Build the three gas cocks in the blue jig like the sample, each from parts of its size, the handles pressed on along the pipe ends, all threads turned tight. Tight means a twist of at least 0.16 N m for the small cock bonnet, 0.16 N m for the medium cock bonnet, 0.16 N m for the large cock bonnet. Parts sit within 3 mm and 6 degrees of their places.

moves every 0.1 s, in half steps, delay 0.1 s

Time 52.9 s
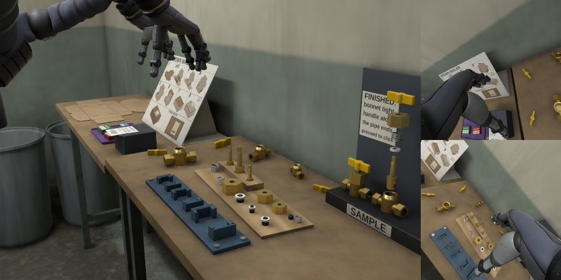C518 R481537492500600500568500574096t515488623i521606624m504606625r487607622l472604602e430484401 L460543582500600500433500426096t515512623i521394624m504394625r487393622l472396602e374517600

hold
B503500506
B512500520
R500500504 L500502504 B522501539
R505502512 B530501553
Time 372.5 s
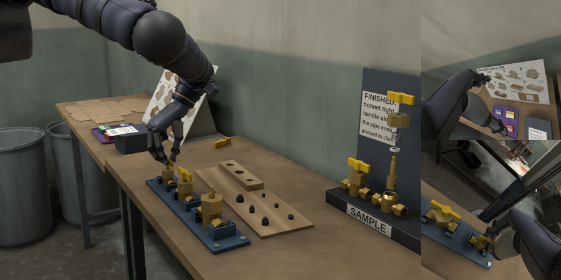C518 R473594508502600499411501454005t515535624i524554626m506556625r490543556l478542551e479518452 L447508623500600500452500412096t515512623i521394624m504394625r487393622l472396602e359482620

R500496500
R500490500
R500486500t501512496i499494498m500494497
R498484500t501509497i499495498m500495497
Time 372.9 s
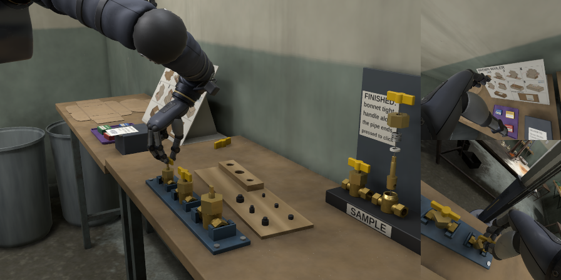C518 R473592508502600499411501455005t515535624i523555625m506556626r490543556l478542551e479517452 L447508623500600500452500412096t515512623i521394624m504394625r487393622l472396602e359482620

R498490500
Rm500495498
Rt501510497
hold
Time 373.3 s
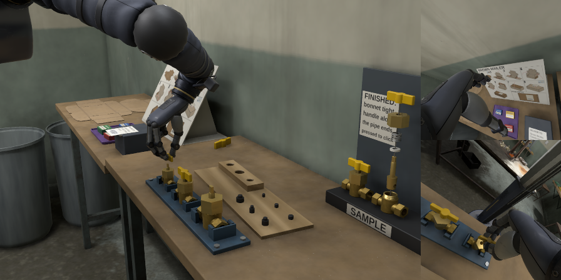C518 R473591508502600499411501455006t515535624i524555625m506556625r490543556l478542551e479516452 L447508623500600500452500412096t515512623i521394624m504394625r487393622l472396602e359482620

hold
R502508498
R502514498
R502516498
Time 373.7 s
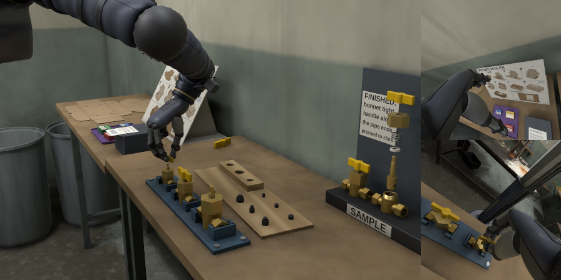C518 R473592507502600499411501454006t515535624i524555625m507557626r490543556l478542551e479516452 L447508623500600500452500412096t515512623i521394624m504394625r487393622l472396602e359482620

R500512500
R500506500
hold
Rt501512496m499494497
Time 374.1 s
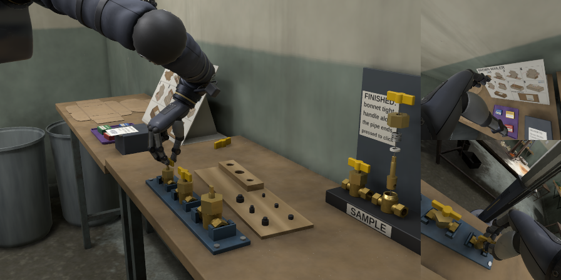C518 R473594507502600499411501454006t515535624i524554625m507556625r490543556l478542551e479518452 L447508623500600500452500412096t515512623i521394624m504394625r487393622l472396602e359482620

Rt501514496i499494498m499493497
hold
R500496500
R500490500
